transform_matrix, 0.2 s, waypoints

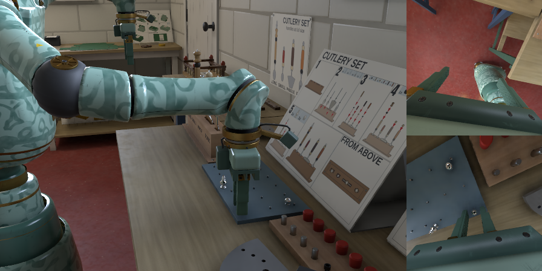R 525 -486 27, 0 0 -100, -17 -99 0, 27. L 387 317 190, 0 0 -100, 0 -100 0, 110. Base. Camera 295 -1134 402, 22 92 -33, 97 -24 -1
right matrix: 0.986 -0.170 0.004 0.525 -0.170 -0.986 -0.003 -0.486 0.004 0.003 -1.000 0.027; gripper: 0.027
left matrix: 1.000 0.001 -0.001 0.387 0.001 -1.000 0.000 0.317 -0.001 0.000 -1.000 0.190; gripper: 0.110
base: 0.000 0.000 0.000

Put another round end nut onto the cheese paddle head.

right matrix: 0.985 -0.170 0.005 0.524 -0.170 -0.985 -0.003 -0.485 0.005 0.002 -1.000 0.023
left matrix: 1.000 0.001 0.000 0.387 0.001 -1.000 0.000 0.317 0.000 0.000 -1.000 0.190
